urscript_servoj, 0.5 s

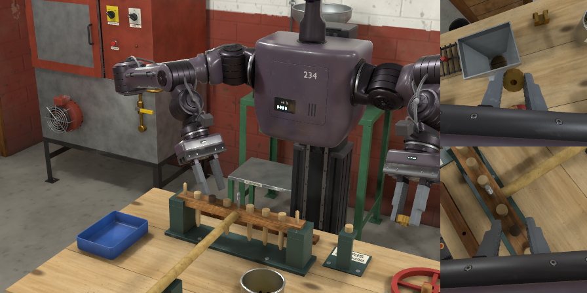R joints 81 53 -69 120 -70 0 -87, 472 -68 1004, 27 51 -82, 89 -46 0, 33. L joints 143 71 -126 103 -70 1 98, 568 392 1097, 57 1 -82, -30 -93 -22, 27. Torso joints 688. Base. Camera 1561 558 1631, -81 -45 -38, -49 87 0
servoj([1.4124, 0.9304, -1.2069, 2.0892, -1.2147, -0.0031, -1.5123]) # right
rq_move(178) # right
servoj([2.4882, 1.2410, -2.2044, 1.7953, -1.2191, 0.0135, 1.7154]) # left
rq_move(193) # left
set_torso([0.688])
set_base([0.000, 0.000, 0.0000])

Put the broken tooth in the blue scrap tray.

servoj([1.3639, 0.9417, -1.2307, 2.0891, -1.1705, -0.0428, -1.5499]) # right
rq_move(255) # left
